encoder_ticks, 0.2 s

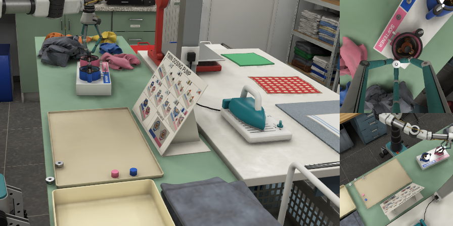R joints 86 -14 -80 31 -102 91 53, 625 194 125, 0 0 -100, -99 15 0, 20, tips 0 -16 199, 15 8 199, -15 8 199. Torso joints 414. Base. Camera 61 -1924 752, 41 82 -40, 91 -42 7
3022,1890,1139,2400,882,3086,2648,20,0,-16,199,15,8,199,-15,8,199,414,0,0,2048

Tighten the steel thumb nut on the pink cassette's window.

3021,1891,1143,2404,878,3089,3032,6,0,-4,195,0,3,194,-1,-1,194,414,0,0,2048
